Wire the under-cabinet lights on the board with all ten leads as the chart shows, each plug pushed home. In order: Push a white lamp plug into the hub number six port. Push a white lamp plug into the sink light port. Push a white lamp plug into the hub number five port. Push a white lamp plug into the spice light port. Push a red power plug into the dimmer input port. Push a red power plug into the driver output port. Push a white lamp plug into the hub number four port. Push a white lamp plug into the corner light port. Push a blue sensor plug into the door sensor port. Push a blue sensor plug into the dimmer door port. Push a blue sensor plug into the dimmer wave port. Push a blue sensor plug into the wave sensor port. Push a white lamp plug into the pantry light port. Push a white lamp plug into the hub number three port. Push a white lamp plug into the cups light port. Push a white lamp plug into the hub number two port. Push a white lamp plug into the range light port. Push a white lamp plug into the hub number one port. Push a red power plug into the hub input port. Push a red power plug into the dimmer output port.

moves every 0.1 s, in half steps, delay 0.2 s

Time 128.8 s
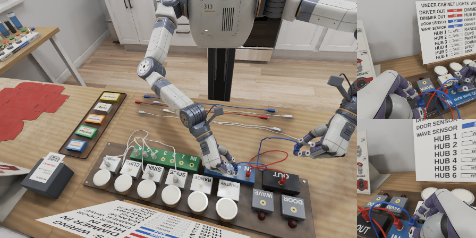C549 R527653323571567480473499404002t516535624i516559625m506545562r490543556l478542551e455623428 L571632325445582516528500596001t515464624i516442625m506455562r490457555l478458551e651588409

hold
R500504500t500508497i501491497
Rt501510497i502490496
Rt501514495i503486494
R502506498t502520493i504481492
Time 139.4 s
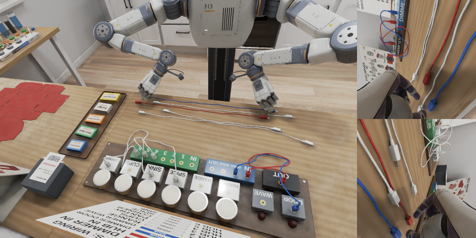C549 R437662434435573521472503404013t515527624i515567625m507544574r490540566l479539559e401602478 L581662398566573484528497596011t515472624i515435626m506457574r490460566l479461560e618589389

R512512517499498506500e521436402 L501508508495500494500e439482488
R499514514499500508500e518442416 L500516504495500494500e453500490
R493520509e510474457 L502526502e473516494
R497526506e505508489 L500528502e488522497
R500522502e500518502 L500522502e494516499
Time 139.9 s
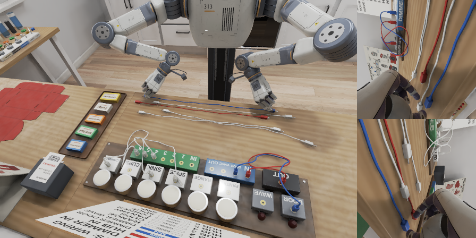C549 R439664439431570518474499403013t515527624i515567625m507544574r490540566l479539559e404595465 L582664399569569480528500596011t515472624i515435626m506457574r490460566l479461560e605584385

R500514500 L500514500
R500508498t500505500i500497501 L500510500t500495500i500506500
R500504500 L500504498
R500502500t500505500i500496500 Lt500495500i501506500
Rt501505500i501493500 L500500498t500496500i501508499
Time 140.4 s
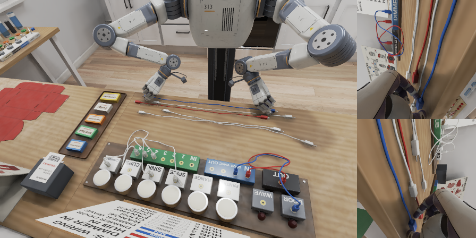C549 R438669439431569519473500404012t515528624i515566625m507544574r490540566l479539559e405597464 L582669400570569480528500596010t515471624i515436626m506457574r490460566l479461560e603588385

Rt501505500i501493500 L500502498t500496500i501508499
Rt501505500i501493500 L500502498t500498500
Rt500505500i501491499 L500502498t500493498i501508498m500500499r500500499l500500499
Rt500501500 Lt501486495i502514495m500500497r500500497l500500497
Rt501507497i502488496m500500499 Lt502481493i503519492l501500497
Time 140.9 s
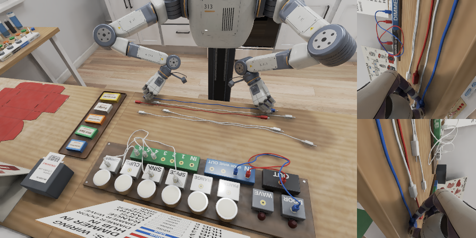C549 R439668439431569519473499404002t515535625i515561627m507544574r490540566l479539559e405597464 L582668399570569480528500596002t515467625i516442626m506457574r490460566l479461560e603588385

Rt502514494i503482493m500500497r500500497l500500497 Lm500500497r500500497
Rt502520492i504479491 Lt503481493i504521492m500500497r500500497l501499498
Rm500500497r500500497 Lm500500497r500500497l500500498
Rm500500497r500500497l501501498 Lm500500497r500500497l500500498
Rm500500497l501501498 Lm500500497r500500497l500500498
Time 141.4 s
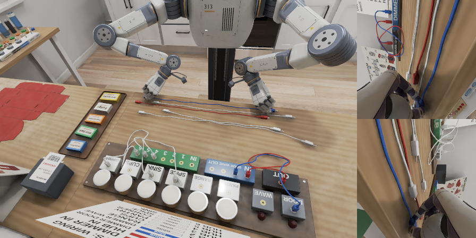C549 R438668439430569519473499404000t515536624i516559626m507544572r490540563l479539557e405597464 L582668399570568480527500596000t515464624i517442626m506456570r490460562l479460556e603587385

Rm500500497r500500497l501501498 Lt502485495i499518492
Rm500500497r500500497l500500498 Lt501494499i499506498m500500501r500500501l501500500
Lt501501500i501499500l500500501
Rt503518494m500500497r500501498l500500498 Lt501502499i502497500
Lt501504499i501495500l500500501
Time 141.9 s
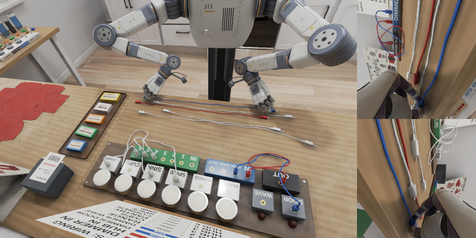C549 R438668439430569519473499404000t515536624i516558626m507544567r490540559l479540554e405597464 L582668399570569480528501596001t513465624i516443626m506456567r490460559l479460554e603587385

Rm500500497r499501498l500501498 Lt501504500i500493500m500500503r500500502l500500502
Lt501504501i499493500m500500504l500501503
Lt500500501i498493500m500500504r500500502l500501504
Rt503518493m500501499r500502499 Lt500499500i498493500r500500502
Li497495501m500500502r500500502
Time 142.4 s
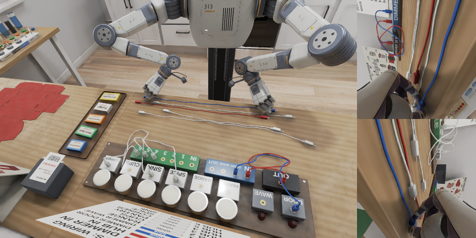C549 R438668439430569519473499404000t515537624i516559626m507544563r490541557l478541551e405597464 L582668399570569480527500596007t515471624i517440625m506456571r490460562l478461556e603587385

Lt500498499i498496500r500500503
Lt501491498i501506499m500500499r500499501l501500499
Lt502486496i502513496m500500497r500499498l501500497
Li502512497r500500497
Lt500497499i500504499m500500497r499500497l501500497
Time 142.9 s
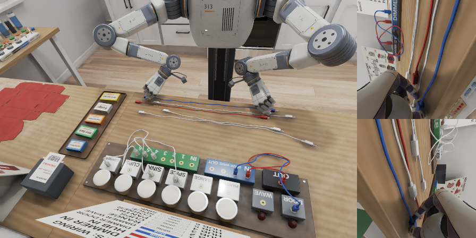C549 R438668439430569519473499404000t515537624i516559626m507545562r490543556l478541551e405597464 L582669399570569480528500596007t515468624i515434625m506456573r491460565l479461559e603588385

Lm500500497r499500497l501499497
Lm500500497r500500497
Lm500500497r500499497l500500498
Lt501496499m500500497r500499497l500500498
Lm500500497
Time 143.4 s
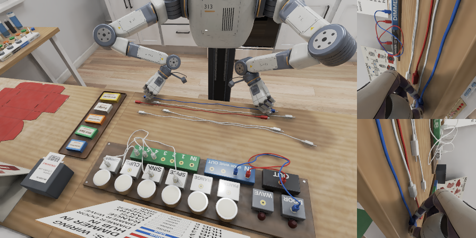C549 R438668439430569519473499404000t515537624i516559626m507545562r490543556l478541551e405597464 L582669399570569480528500596001t515463623i516439624m507456568r490460560l479460554e603587385

Lm500500497r500499498l500499499
Lm500499498l500499499
Li501504499m500499498r500499499
Lr499499499l500499499
R499496492502500498500 L498492498
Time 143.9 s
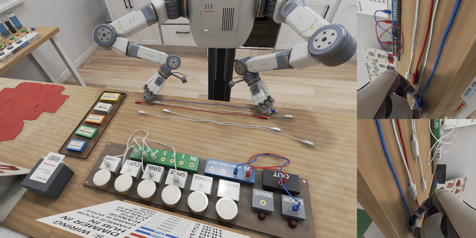C549 R438668439430569519473499404000t515537624i516559626m507545562r490543556l478541551e405597464 L582669399570569480528500596001t515463623i516439624m507455564r490458557l479459552e603587385

R495480472502500496500 L494474497500500502500t500496499
R493456446499500494500 L485454487503500506500
R493434426497500490500t503513496i501485495l500501500 L477438472503500510500
R499416422494500482500t503508498i500490497e486436521 L470432459503500512500e539420508
R505404425491500473500e483432538 L466428455503500516500e540420516
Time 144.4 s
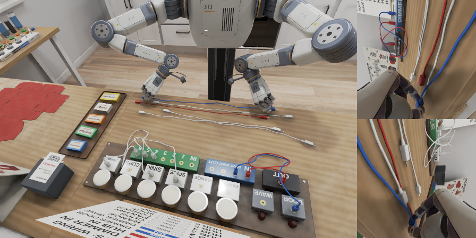C549 R438663433432571519473500404000t515536624i517559626m507545562r490543556l478541551e404594465 L580663398568571481528500596001t515463623i516439624m507455563r489458556l478459551e604584385

R516400436489498467500t502509497e484438546 L464426459506500520500e550422521
R527402449486498461500e488454547 L465422467508500525500
R542412458486498459500e489460537 L470426475509500527500
R555428461486500459500 L476434478509500529500t501496499
R565440460486500459500 L484446477509500529500
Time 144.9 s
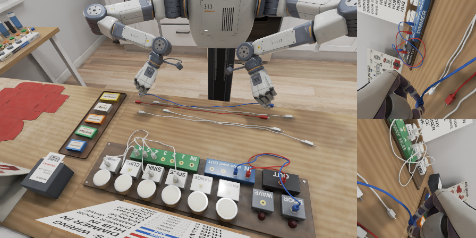C549 R442642417451586513473500404001t517536624i516559626m507545562r490543556l478542551e401580472 L572646389557581484528500596001t515463623i516439624m507455563r489458556l478459551e615566389

R573450465486500459500 L494460474509500531500
R578454471486498457500 L502468474509500531500
R582456476486498457500 L506474475509500531500
R584458476486498459500t500510497i502489496e506488481 L510478479509500531500
R590462474486500459500t500509497i502490497e511486469 L510480483507500531500
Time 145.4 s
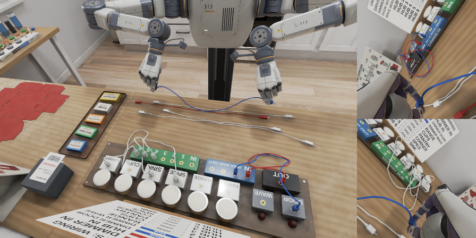C549 R459629409483598503474498404001t517536624i516559626m507545562r490543556l478542551e401575473 L568636383535593490528499596001t516463623i516438624m507455563r489458556l478459551e634561399

R595470465488500461500 L513480487507500531500
R598482451491500465500 L515480493509500529500
R599492437491498469500 L516480495509500529500
R598496429489500471500 L516482495509500529500
R598498427489500471500t500510497i501489496e549512417 L513484489509500531500
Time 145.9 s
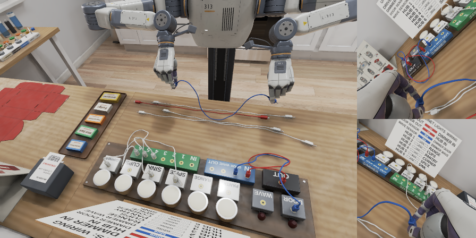C549 R482622401513599494473497404001t516536624i516559626m507545562r490543556l478542551e405573464 L570631381512599497528500596001t516463623i516438624m507455563r489458556l478459551e652566413

R598500429489500471500t500512496i501487495 L510482477511500531500
R598500429491498473500t500514496i502485495 L507482465509500531500
R598500429491498473500t501516495i503484494 L504482459509500529500
R598500427489500471500t501518494i503482493e560532432 L504482457509500529500
R595500425489500471500t502519493i504480492e557530441 L504482455509500529500
